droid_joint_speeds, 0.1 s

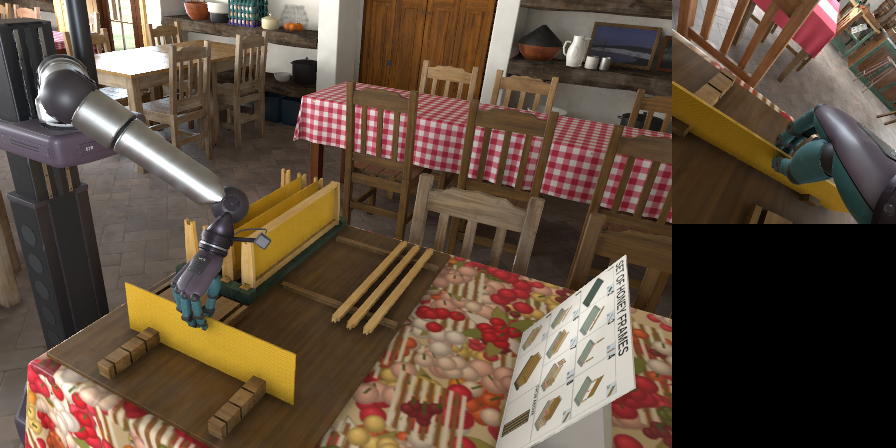R joints 34 84 50 68 80 -76 -51, 631 -186 876, 0 -1 -100, 1 -100 1, 1, tips 15 37 125, 24 53 125, 7 53 126, -10 40 66, -21 39 60. Torso joints 825. Base. Camera 1234 -802 1526, -41 79 -45, 88 48 5

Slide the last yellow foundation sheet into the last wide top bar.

[0.06, -0.18, 0.06, 0.14, 0.08, -0.08, -0.04, 1.00, 0.004, 0.057, -0.025, -0.004, -0.020, -0.005, -0.009, -0.021, -0.018, 0.008, -0.001, -0.022, -0.004, -0.001, -0.020, 0.000, 0.000, 0.000, 0.00]
